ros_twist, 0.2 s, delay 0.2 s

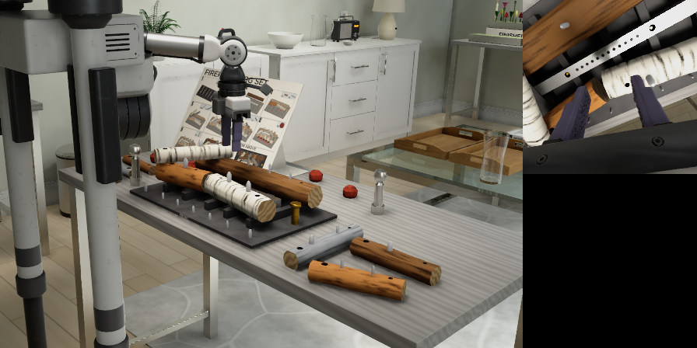R 632 142 161, -1 1 -100, -26 -97 0, 47. Base. Camera -352 -1015 565, 65 70 -30, 73 -68 2

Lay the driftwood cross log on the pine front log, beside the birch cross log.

twist: {linear: {x: -0.003, y: -0.243, z: -0.038}, angular: {x: 0.03, y: 0.02, z: 0.16}}
gripper: {position: 0.055}
cmd_vel: {linear: {x: 0.000, y: 0.000}, angular: {z: 0.00}}
